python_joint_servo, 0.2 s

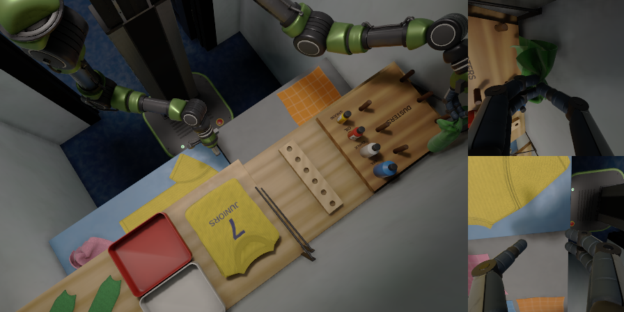R joints -42 -14 112 152 68 47, 366 -27 112, 0 0 -100, -100 1 0, 60, tips 0 -39 145, 12 38 147, -12 38 147. L joints 32 53 77 40 -59 150, 796 542 573, 65 -2 -76, 76 -2 65, 0, tips 0 -6 140, 12 -18 145, -12 -17 146. Torso joints 679. Base. Camera 664 -109 1376, -16 10 -98, 57 82 0
right.servo_j([-0.740, -0.251, 1.952, 2.648, 1.194, 0.816])
right.gripper.move(0.060)
right.move_thumb(0.000, -0.039, 0.145)
right.move_index(0.012, 0.038, 0.147)
right.move_middle(-0.012, 0.038, 0.147)
left.servo_j([0.564, 0.928, 1.346, 0.699, -1.027, 2.619])
left.gripper.move(0.000)
left.move_thumb(0.000, -0.006, 0.140)
left.move_index(0.012, -0.018, 0.145)
left.move_middle(-0.012, -0.017, 0.146)
torso.move(0.679)
base.move(0.000, 0.000, 0.000)

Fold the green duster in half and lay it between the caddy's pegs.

left.servo_j([0.563, 0.928, 1.348, 0.695, -1.032, 2.621])
left.move_thumb(0.000, -0.021, 0.130)
left.move_index(0.012, -0.003, 0.139)
left.move_middle(-0.012, -0.001, 0.139)
